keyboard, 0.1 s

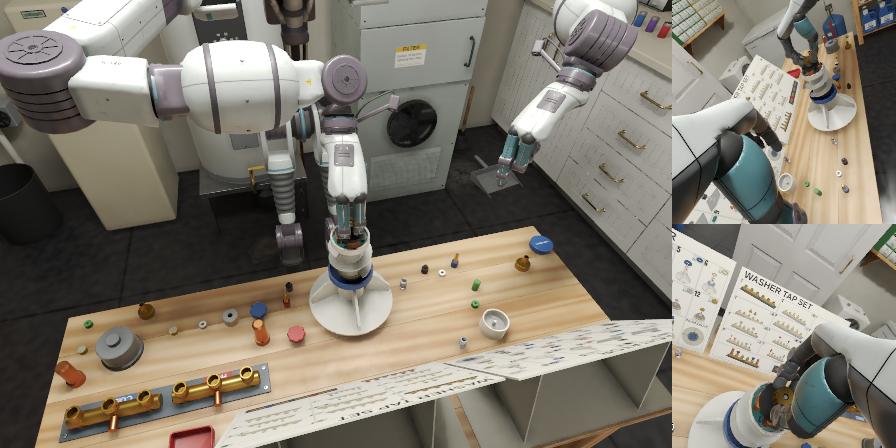R 21 548 544, 2 100 1, -3 1 -100, 20, tips 21 37 153, 33 76 155, 9 78 154. L 361 505 651, 0 100 1, 71 0 71, 56, tips 21 -6 153, 21 -110 155, 9 -54 92. Camera 835, -1 72 70, 100 2 0

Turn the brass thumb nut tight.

R> a1 x15 L> x1
